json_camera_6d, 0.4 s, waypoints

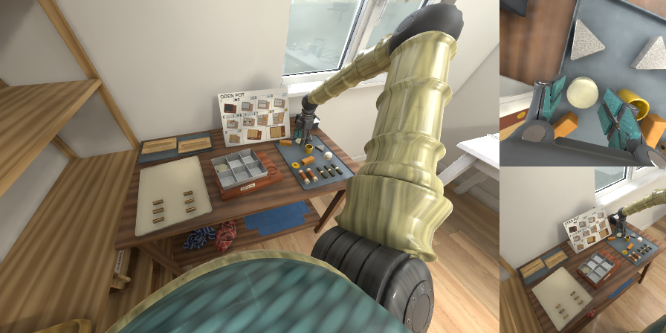R 310 -169 1013, 0 70 71, 32 68 -66, 69. Head -33 46. Camera 651, 0 -70 -72
{"arm": {"position": [0.310, -0.169, 1.013], "rotation": [0.949, -0.225, 0.222, 0.316, 0.677, -0.665], "gripper": 0.069}, "head": [-0.570, 0.798]}

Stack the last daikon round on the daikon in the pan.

{"arm": {"position": [0.309, -0.164, 1.018], "rotation": [0.951, -0.223, 0.216, 0.310, 0.684, -0.661], "gripper": 0.069}, "head": [-0.568, 0.798]}
